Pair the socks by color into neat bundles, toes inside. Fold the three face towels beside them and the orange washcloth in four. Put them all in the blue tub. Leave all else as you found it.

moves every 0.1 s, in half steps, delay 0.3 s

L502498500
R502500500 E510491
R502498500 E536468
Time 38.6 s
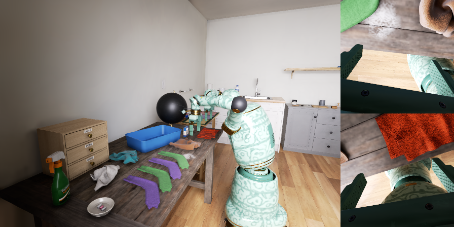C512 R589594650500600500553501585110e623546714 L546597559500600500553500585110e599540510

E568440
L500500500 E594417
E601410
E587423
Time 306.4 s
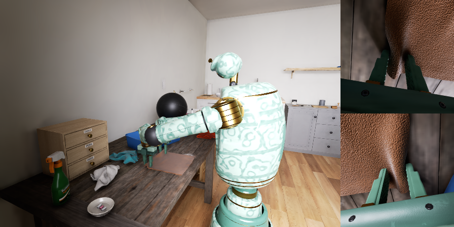C512 R491635565501600499409502541025e559575586 L469636515503600499591497459024e486565449

hold
hold
R501506502503500501496 L499504498501500502496
hold
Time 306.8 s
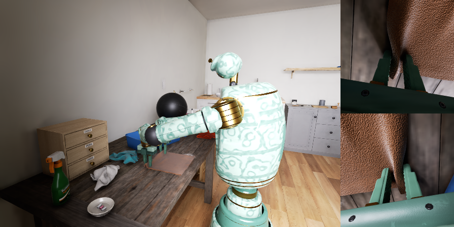C512 R491635565502600498409502541021e559575586 L468636515503600499591497459021e486565449

R499506503500502500496 L498504501500500500496
hold
hold
R500506500
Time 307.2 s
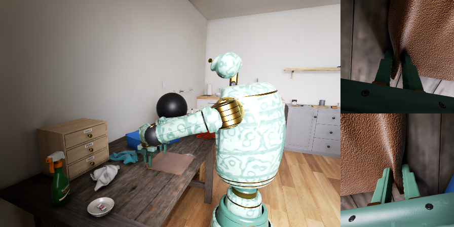C512 R491635565502600499409502541014e559575586 L468636515503600499591497459014e486565449

R500506500500500500496 L499504498501500502496
hold
R501506502503500501497 L497504499500500500497
hold
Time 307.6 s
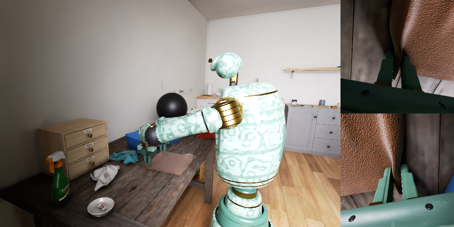C512 R491635565502600498409502541011e559575586 L468636515502600499591497459010e486565448

R501506502500500500500 L497504499498500501503
hold
R501506502500500500497 L500504500500500500497
R501506502500500500505
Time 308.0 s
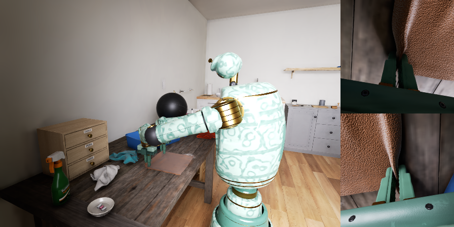C512 R491635565501600499409502541008e559575586 L468636515502600499591497459008e486565449

R501506502500500500505
R501506502502500499505
hold
hold
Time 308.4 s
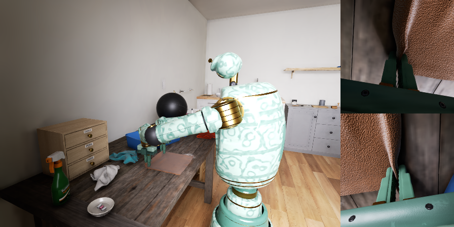C512 R491635565501600499409502541007e559575586 L468636516502600499591497459005e486565449

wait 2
R502490499500500504500 L501488497503498505500
R506474499502500510500 L505472496506498508500
R512462497502500513500 L511462495509500509500
R516460492501500511500 L516460492507500510500
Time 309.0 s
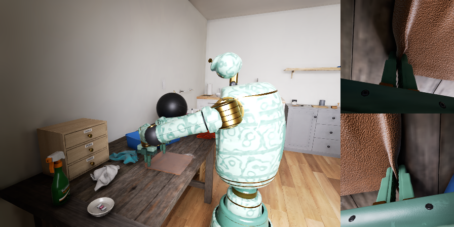C512 R491634565501600499409502541007e559574586 L468636515502600499591498459005e485565448

R520458491502500514500 L522458490510500513500
R525458488502500519500 L527458487513500514500
R534462484501500520500 L536460483514500515500
R541468483501500520500 L542466480514500515500
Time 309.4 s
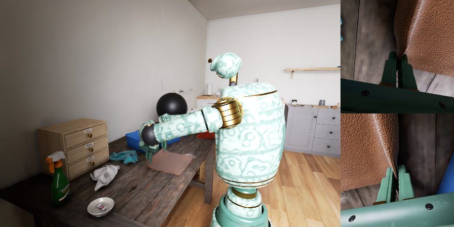C512 R493627564492600501409492541007e565573593 L471628514494600505591508460005e482561440

R542478482501500521500 L543476479514500515500
R544486481502500523500 L545486478515500517500
R548492479502500523500 L547492478515500517500
R550494479501500521500 L549496477515500517500
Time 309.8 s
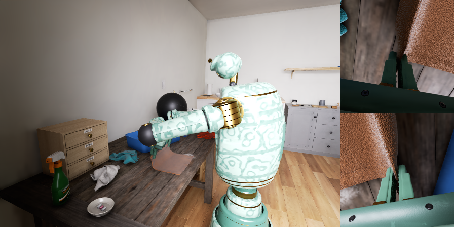C512 R501619560476597503412477541007e575572600 L479620511482597516589523461005e481559430

R550504479501500521500 L549506477515500517500
R548516479502500523500 L549516477515498517500
R546526480502500523500 L549524477515498517500
R544532481501500521500 L545532478515500517500
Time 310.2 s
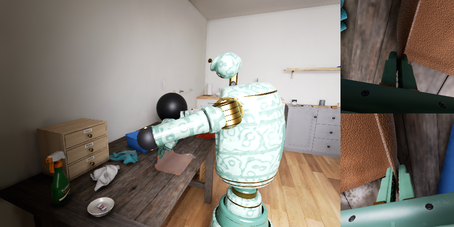C512 R511617556460591504417461540007e587576603 L489619506470591527585539464005e483563423

R541534483501500517500 L540534481513500514500
R535536485502500513500 L534534484509500509500
R530538488502500510500 L529538486506500508500
R524536491502500510500 L523536489506500508500
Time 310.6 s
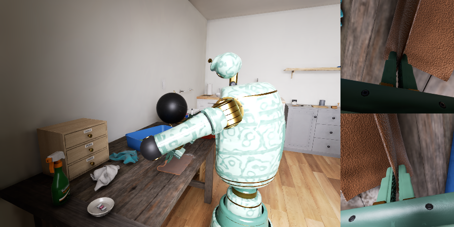C512 R521623551445583506424448539007e600581602 L500625501459583537580552470005e487572418

R515524495 L514522493
hold
hold
hold
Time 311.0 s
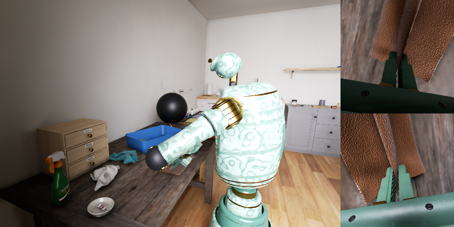C512 R527630548439579507429442539007e606585601 L506632499455579541577558472005e491579417

hold
R501498502 L505500496
R503498501500500500510 L508498494500500500510e499500503
R503498501 L506498495500498500504e499498503
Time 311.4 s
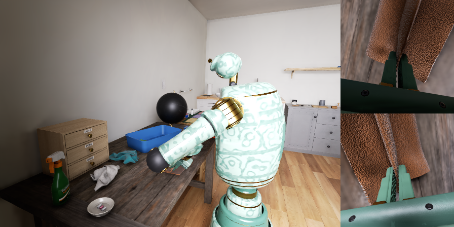C512 R527631549439579507429441539007e606585601 L506632499455579541576558472005e491579417

R501496502 L502496499500498500512
hold
R499498498500500500509 L500498500500502500509
R499498498 L500496500
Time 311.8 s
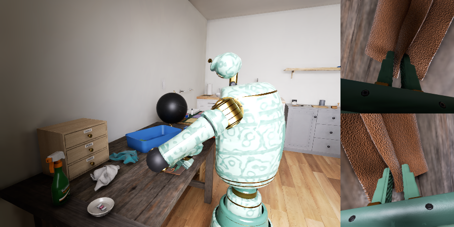C512 R527630549439579507429441539017e607584601 L507632498455579541577558473017e491579417

R502496499499500498500 L502496499500500500500
R507498497497500493500 L507500497497500493500
R514500493493498486500 L513502494493502486500
R521502488491498480500 L520502491491502482500
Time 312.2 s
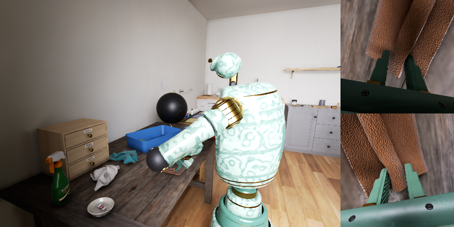C512 R527630549439579506428442539026e606584601 L507631498455579541577558472026e491579417

R529502486491498480500 L525500488491502482500
R532500485491496480500 L531500485491502482500
R536500483491496480500 L532502485491502482500
R534502484491498480500 L531502485491502482500
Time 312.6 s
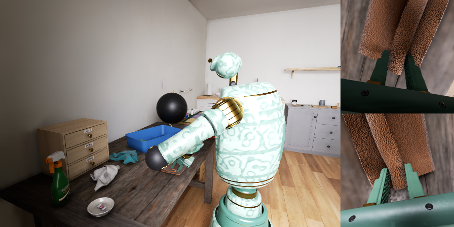C512 R532630546450586501421454541026e605583602 L511632496465586537583547469026e490577416

R532502485491498480500 L529502486491502480500
R526500490491498482500 L523500489491504480500
R521498497491498482505 L516498492491504482505
R515490504493498481500 L505490491492502484500
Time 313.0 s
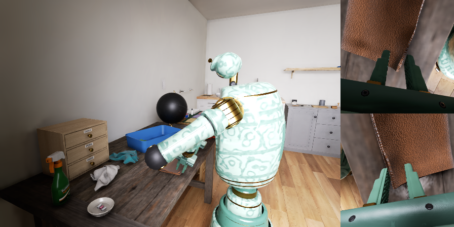C512 R539631543463593493415469542026e604581603 L518632493479592531588532465026e489576416

R510478511494498483504 L497480488493502486504
R507464519494498483500 L490466483492502488500
R508456525495498485505 L485454478492502488505
R507454530495498485500 L482452476494502487500
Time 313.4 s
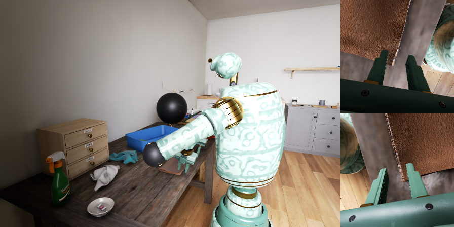C512 R542628543475596487411483542035e603578605 L519630491491596526590519462035e487571415

R507456532497498484500 L477456475492502488500
R502462537502500486500 L474464477489502492500
R496468542508502489505 L466470481488502497505
R492472548512502492500 L458474482486502502500
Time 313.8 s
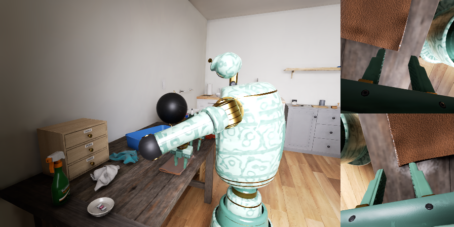C512 R544619549487598483409495541040e602568610 L515620486500598521591509460040e485561409

R486476553512502492500 L452474483486502502500
R480478560512502492500 L447476486485502501500
R478478566512502492505 L439478489486504502505
R475480569512502492500 L433480490486504502500
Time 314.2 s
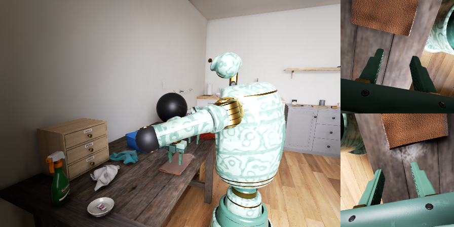C512 R542613560493599490409498542045e600562612 L506614482501599512591504458045e483553407

R475484568512504492500 L436484491487502502500
R482490542 L460490495492500502500
R493496514 L488496497
hold
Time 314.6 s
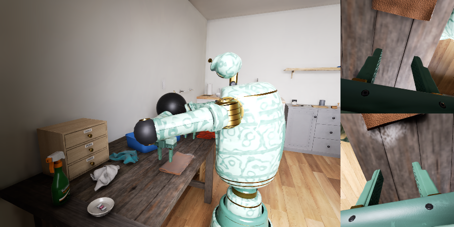C512 R537608575499600499410500544050e599557613 L492610479500600501590500456050e482548408

hold
R508496527 L513500523500486500500
R518490556500500500503 L527502547500472500503
R523488567 L533500555500466500500
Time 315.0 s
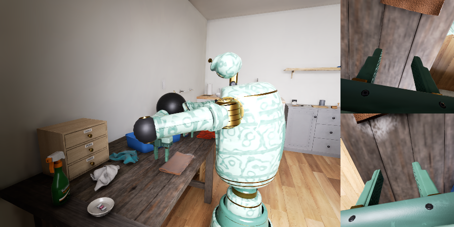C512 R536608576500600500410500544050e598557613 L491609479500600500590500456050e482547408

R522490565500500500504 L534500553500466500500
R519490559 L532502549500466500500
R518490556 L530504550499468498500
R517490554 L531504552501468497500
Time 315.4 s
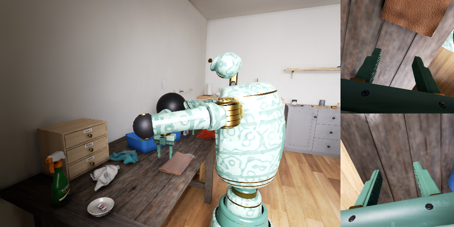C512 R541606590500600500410500544055e608553615 L497610490500600500598500478053e479546421

R516492548500500500503 L533502551502466499503
R514492538 L530502548500466500500
R510494531 L530504548500468500500
R506496522 L530504548500468500500
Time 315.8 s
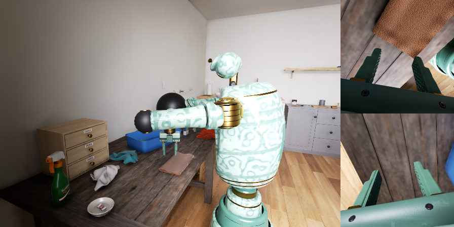C512 R544604601500600500410500544058e615550615 L503611501500600500600500504055e479545435

R504498513 L530504548502466499500
R503498505 L529504546500468500500
L528504544498470501500
L529506546499470503500
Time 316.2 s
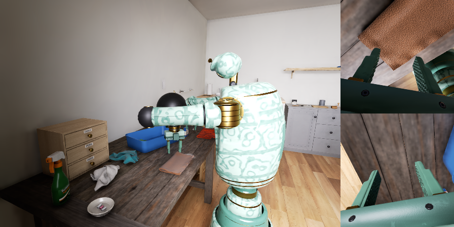C512 R546603606500600500410500544058e617549615 L510612512500600499596500529056e481544448

L529506546499470503500
L528506544499468503500
L527508543498468501500e523506549
L527508543500470500500
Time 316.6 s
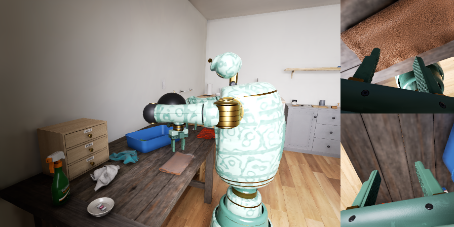C512 R546603607500600500410500544058e617549615 L515613522498600498586502550056e485542461

L527508543501470502500
L527508543499470503500
L527510543498470501500
L526510541498468501500
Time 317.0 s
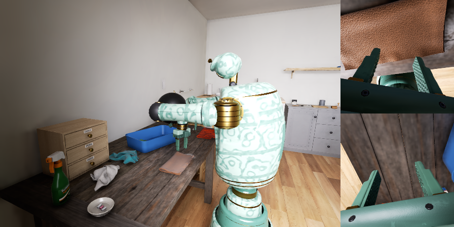C512 R546603607500600500410500544058e617549615 L521615532498600496572504570056e491543472

L525512539499468503500
L525510539499470503500
L524510537498472501500
L516506524500482500500
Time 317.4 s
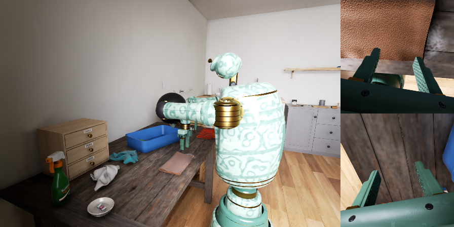C512 R546603607500600500410500544058e617549615 L526618541497600494553506585056e498543482

hold
hold
hold
L489520505
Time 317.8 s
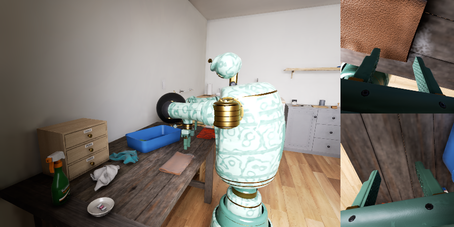C512 R546603607500600500410500544058e617549615 L530619546498600493541507591056e504544487

L480540509498500501500
L478546510
L482540509
L487534506499500503500
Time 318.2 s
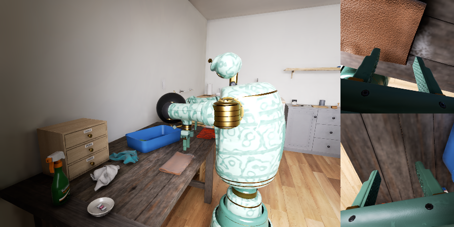C512 R546603607500600500410500544058e617549615 L528624547498600493541508591056e504547487

L493530503
L496526502
L499522498
L499516498
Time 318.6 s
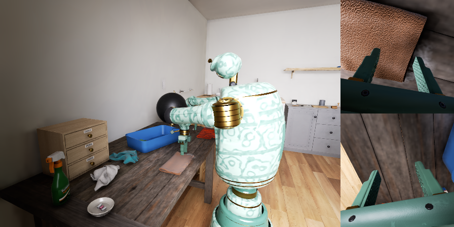C512 R546603607500600500410500544058e617549615 L524632549497600491541509591056e507553489

L500512500
L500508500
hold
hold
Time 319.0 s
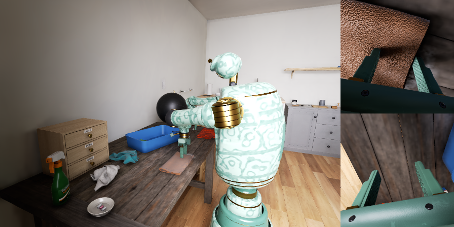C512 R546603606500600500410500544058e617549615 L524636549496600492541509591056e508555489

L500506500500500500496
hold
L499506498500500500496
hold
L499504498
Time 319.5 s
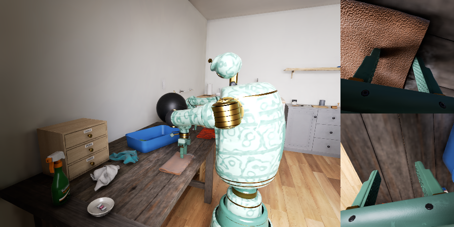C512 R546603606500600500410500544058e617549615 L524636549497600492541508591052e508556488

hold
L499504498498500501496
hold
L501504497500500500496
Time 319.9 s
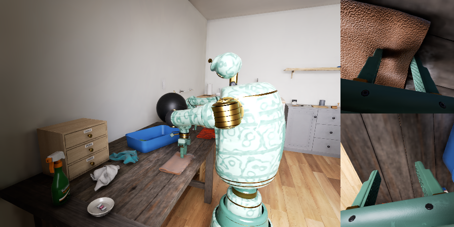C512 R546603606500600500410500544058e617549615 L524636549497600492541508591049e508556488

hold
hold
hold
L500504500500500500496
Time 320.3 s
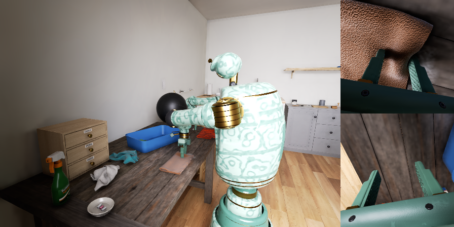C512 R546603607500600500410500544058e617549615 L524636549496600492541509591041e508555488

hold
L500504500500500500497
hold
hold
hold
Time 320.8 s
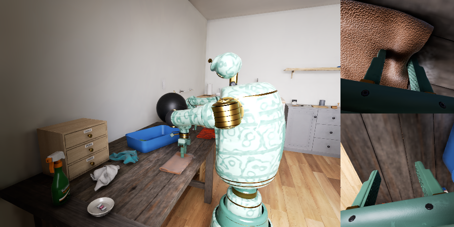C512 R546603606500600500410500544058e617549615 L524636549496600492541509591035e508556489

L501504497500500500496
hold
L500504500500500500496
hold
hold
